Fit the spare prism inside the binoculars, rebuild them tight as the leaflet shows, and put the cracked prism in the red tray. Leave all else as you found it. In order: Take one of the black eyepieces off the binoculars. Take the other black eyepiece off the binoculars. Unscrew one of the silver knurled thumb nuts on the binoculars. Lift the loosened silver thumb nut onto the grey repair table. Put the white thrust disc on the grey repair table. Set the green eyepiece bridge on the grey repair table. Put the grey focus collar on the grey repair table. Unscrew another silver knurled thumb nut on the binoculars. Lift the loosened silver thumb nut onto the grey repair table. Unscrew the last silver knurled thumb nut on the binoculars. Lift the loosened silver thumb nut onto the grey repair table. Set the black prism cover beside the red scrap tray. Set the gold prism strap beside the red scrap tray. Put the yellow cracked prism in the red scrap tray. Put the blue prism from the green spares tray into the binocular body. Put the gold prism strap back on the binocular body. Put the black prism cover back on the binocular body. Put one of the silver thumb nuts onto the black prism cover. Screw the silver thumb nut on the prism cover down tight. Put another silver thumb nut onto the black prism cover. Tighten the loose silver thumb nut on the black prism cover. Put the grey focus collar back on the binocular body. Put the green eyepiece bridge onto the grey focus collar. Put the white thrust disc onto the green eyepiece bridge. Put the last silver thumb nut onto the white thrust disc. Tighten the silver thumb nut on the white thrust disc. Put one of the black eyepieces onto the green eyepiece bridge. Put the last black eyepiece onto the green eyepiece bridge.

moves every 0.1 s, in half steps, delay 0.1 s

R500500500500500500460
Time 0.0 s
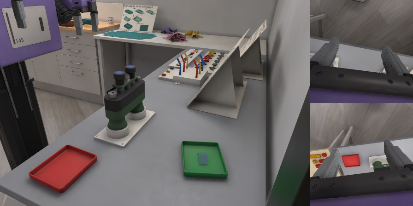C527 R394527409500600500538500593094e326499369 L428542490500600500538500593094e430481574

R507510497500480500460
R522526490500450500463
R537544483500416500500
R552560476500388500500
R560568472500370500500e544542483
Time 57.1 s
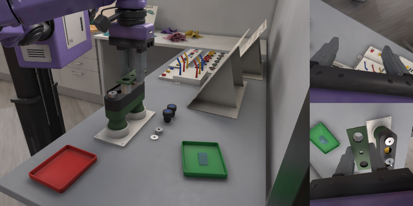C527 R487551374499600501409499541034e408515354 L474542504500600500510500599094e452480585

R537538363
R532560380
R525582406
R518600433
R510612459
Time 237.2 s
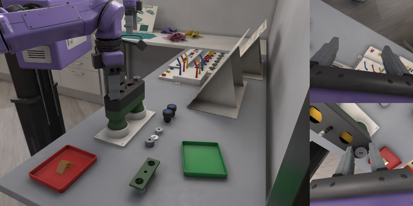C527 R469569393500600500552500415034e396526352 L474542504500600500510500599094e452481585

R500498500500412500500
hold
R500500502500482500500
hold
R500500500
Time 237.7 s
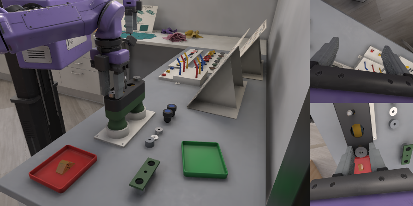C527 R469569393500600500591500458034e396526352 L474542504500600500510500599094e452481585

hold
hold
hold
R500500500500500500487
hold
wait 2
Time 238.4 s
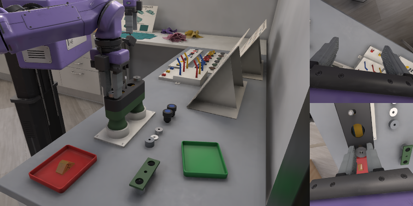C527 R469569393500600500591500459025e396526352 L474542504500600500510500599094e452481585

R500500500500524500494
R500500500500568500500
R500500500500612500500
R500500500500640500500
R500500500500650500500
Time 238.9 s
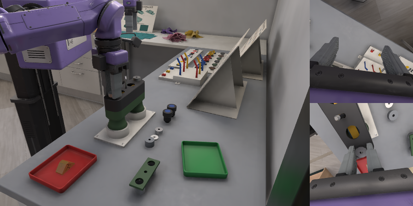C527 R469569393500600500572500430025e396526352 L474542504500600500510500599094e452481585

R500500500500654500500
R500500500500656500500
R500500500500656500500
R500500500500658500500
R500500500500658500500
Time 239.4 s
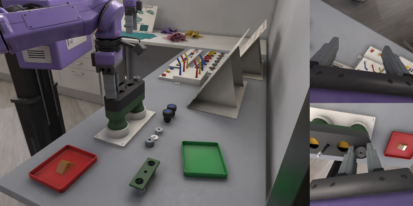C527 R469569393500600500479500402025e396526352 L474542504500600500510500599094e452481585

R500500500500658500500
R500500500500656500500
R500500500500656500500
R500500500500656500500
R500500500500658500500
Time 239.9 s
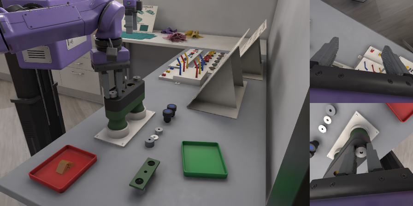C527 R469569393500600500406500467025e397526352 L474542504500600500510500599094e452481585

R500500500500658500500
R500500500500658500500
R500498500500656500500
R500498500500656500500
R500498500500656500500
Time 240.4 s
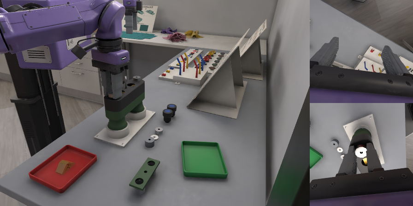C527 R469569393500600500430500572025e397526352 L474542504500600500510500599094e452481585

R500498500500658500500
R500498500500658500500
R500498500500658500500
R500498500500656500500
R500498500500656500500
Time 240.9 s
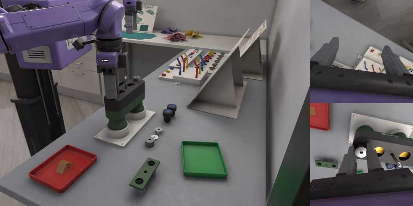C527 R469569393500600500525500597025e396526352 L474542504500600500510500599094e452481585

R500498500500656500500
R498498500500658500500
R500498500500658500500
R500498500500632500500
R500498500500588500500
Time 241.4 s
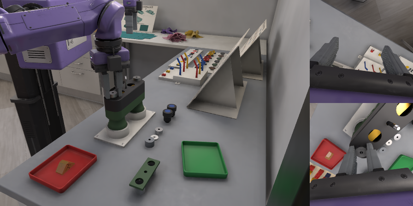C527 R469569393500600500595500530025e396526352 L474542504500600500510500599094e452481585

R500498500500546500510
hold
hold
hold
R498500500500476500500
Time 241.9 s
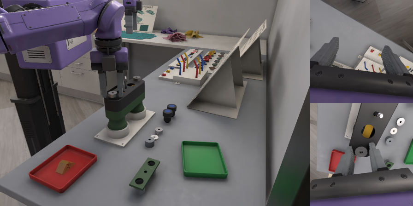C527 R469569393500600500599500510035e396526352 L474542504500600500510500599094e452481585

R498500500500432500500
R498500500500390500500
R500500502500362500500
R500500502500352500500
R500500500500346500500
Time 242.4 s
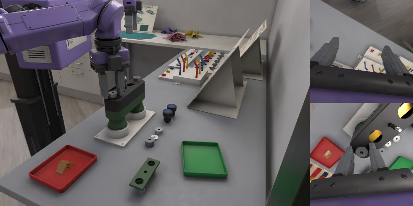C527 R469569393500600500580500560035e396526352 L474542504500600500510500599094e452481585

R500500500500346500500
R500500500500344500500
R500500500500346500500
R500500500500344500500
R500500500500344500500
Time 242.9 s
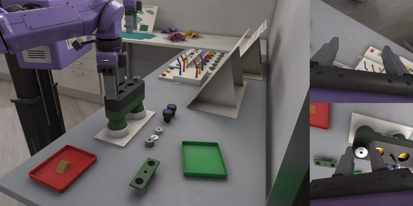C527 R469569393500600501492499600035e396526352 L474542504500600500510500599094e452481585

R500500500500344498500
R500500500500346498500
R500500500500346498500
R500500500500346500500
R500500500500344500500
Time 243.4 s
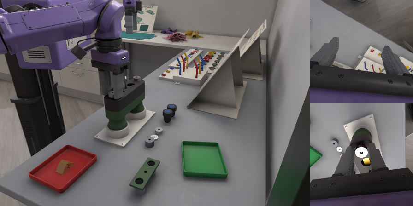C527 R469569393500600500407500537035e396526352 L474542504500600500510500599094e452481585

R500498500500344500500
R500498500500344500500
R500498500500370498500
R500500500500412498500
hold
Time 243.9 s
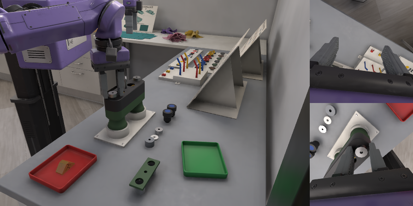C527 R469569393500600500415500448035e396526352 L474542504500600500510500599094e452481585

hold
hold
hold
hold
R500500500500500500485
hold
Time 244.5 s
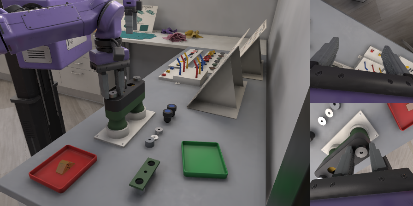C527 R469569393500600500419501441035e396526352 L474542504500600500510500599094e452481585

hold
hold
R500500500500508500500
R500500500500544500494
R500500500500584500500
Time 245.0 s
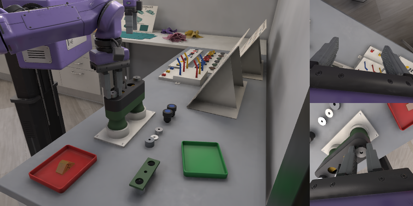C527 R469569393500600500418501443024e396526352 L474542504500600500510500599094e452481585

R500500500500618500500
R500500500500636500500
R500500500500642500500
R500500500500646500500
R500500500500646500500
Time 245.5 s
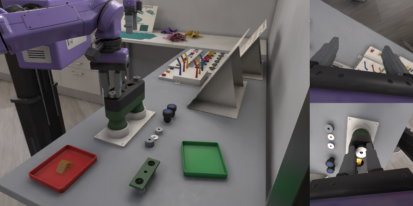C527 R469569393501600500401500516024e396526352 L474542504500600500510500599094e452481585

R500500500500646500500
R500500500500646500500
R500500500500642500500
R500500500500616500500
R500500500500586500500
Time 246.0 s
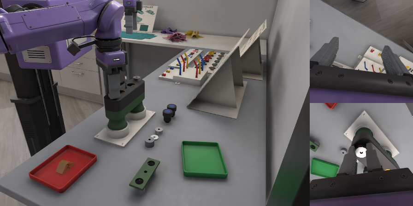C527 R469569393500600500463500593024e396526352 L474542504500600500510500599094e452481585

R500500500500560500500
R500500500500546500500
R500500500500540500500
R500500500500538500500
R500500500500540500500
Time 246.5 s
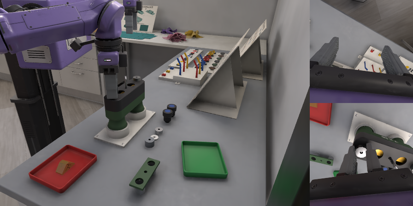C527 R469569393500600500494500600024e396526352 L474542504500600500510500599094e452481585

R500500500500540500500
R500500500500540500500
R500500500500538500500
R500500500500532500500
R500500500500524500500
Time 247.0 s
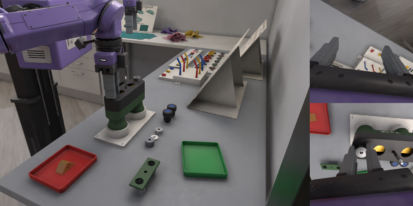C527 R469569393500600500519500598024e396526352 L474542504500600500510500599094e452481585

R500500500500518500500
R500500500500516500500
R500500500500496500500
hold
hold
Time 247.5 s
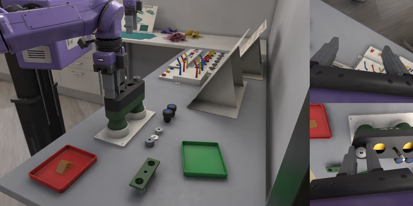C527 R469569393500600500526500596024e396526352 L474542504500600500510500599094e452481585

hold
hold
R500500500500498500519
hold
hold
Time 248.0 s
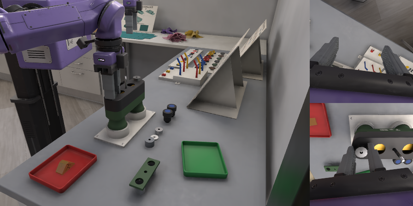C527 R469569393500600500524500597043e396526352 L474542504500600500510500599094e452481585

hold
R500492500500494500500
R500472500500480500500
R506446499500460500500
R517420493500436500503
R542412484500418500500
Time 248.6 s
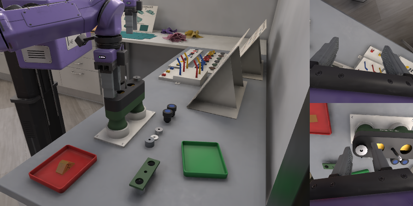C527 R469566393500600500516500599043e397525352 L474542504500600500510500599094e452481585

R574430471500406500500
R601464462500398500500
R616504455500396500500
R612540456500396500500
R595570463500402498500
